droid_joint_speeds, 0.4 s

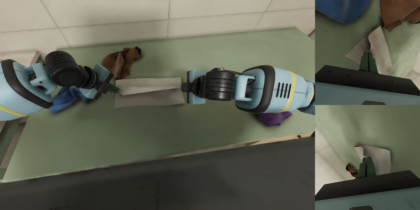R joints 91 50 -79 128 33 -76 173, 512 -166 864, 63 14 -76, -77 9 -63, 2. L joints 95 43 -75 108 67 -65 102, 546 117 859, 32 -39 -86, 54 -67 50, 2. Torso joints 391. Base. Head -8 58. Camera 188 -10 1280, 52 -7 -85, -14 -99 0

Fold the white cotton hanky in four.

[-0.51, -0.02, 0.20, 0.13, -0.66, -0.04, -0.01, 1.00, -0.16, 0.11, -0.01, 0.13, -0.15, 0.21, 0.05, 1.00, 0.000, 0.000, 0.000, 0.000, 0.00, 0.00]
